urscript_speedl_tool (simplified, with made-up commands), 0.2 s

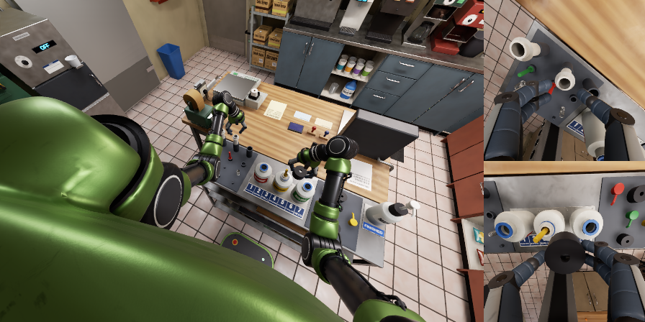R 266 659 331, 1 100 -1, 92 -1 -40, 49, tips 0 -34 145, 12 33 146, -12 33 146. L -37 742 637, -7 100 -1, 99 7 8, 37, tips 0 28 145, 12 -27 146, -12 -27 146. Base. Camera 933, 0 86 51, 100 0 0

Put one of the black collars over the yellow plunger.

right: speedl(in_tool([0.004, -0.035, 0.003, 0.00, 0.00, 0.00]), a=5)
right: rq_move(185)
right: set_thumb([0.000, 0.000, 0.000])
right: set_index([0.000, 0.000, 0.000])
right: set_middle([0.000, 0.000, 0.000])
left: speedl(in_tool([-0.002, 0.001, 0.021, 0.00, 0.00, 0.00]), a=5)
left: rq_move(179)
left: set_thumb([0.000, 0.000, 0.000])
left: set_index([0.000, 0.000, 0.000])
left: set_middle([0.000, 0.000, 0.000])
set_base([0.000, 0.000, 0.00])
